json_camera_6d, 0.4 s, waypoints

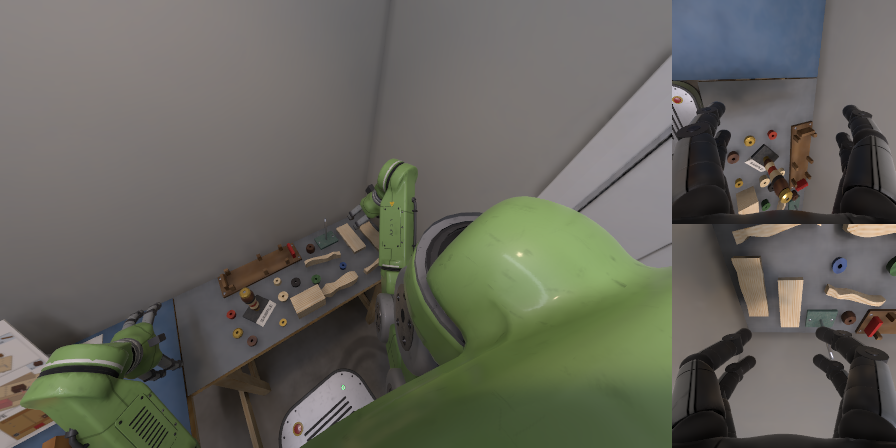R 101 -26 759, -17 32 93, -85 42 -30, 71, tips 18 -44 147, 18 44 146, -18 43 146, -18 -44 146. L -419 273 530, -31 27 91, -44 -89 11, 126, tips 18 74 147, 18 -74 147, -18 -74 147, -18 74 147. Base. Camera 765, 0 -64 -77
{"right": {"position": [0.101, -0.026, 0.759], "rotation": [0.491, 0.848, -0.200, -0.854, 0.424, -0.302], "gripper": 0.071, "thumb": [0.018, -0.044, 0.147], "index": [0.018, 0.044, 0.146], "middle": [-0.018, 0.043, 0.146], "ring": [-0.018, -0.044, 0.146]}, "left": {"position": [-0.419, 0.273, 0.530], "rotation": [-0.843, 0.369, -0.392, -0.443, -0.889, 0.114], "gripper": 0.126, "thumb": [0.018, 0.074, 0.147], "index": [0.018, -0.074, 0.147], "middle": [-0.018, -0.074, 0.147], "ring": [-0.018, 0.074, 0.147]}, "base": [0.000, 0.000, 0.000]}

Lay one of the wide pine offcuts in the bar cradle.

{"right": {"position": [0.103, 0.031, 0.830], "rotation": [0.493, 0.847, -0.199, -0.854, 0.427, -0.297], "gripper": 0.072, "thumb": [0.018, -0.044, 0.147], "index": [0.018, 0.043, 0.146], "middle": [-0.018, 0.043, 0.146], "ring": [-0.018, -0.043, 0.146]}, "left": {"position": [-0.419, 0.329, 0.597], "rotation": [-0.843, 0.370, -0.391, -0.443, -0.890, 0.113], "gripper": 0.126, "thumb": [0.018, 0.074, 0.147], "index": [0.018, -0.074, 0.147], "middle": [-0.018, -0.074, 0.147], "ring": [-0.018, 0.074, 0.147]}, "base": [0.000, 0.000, 0.000]}
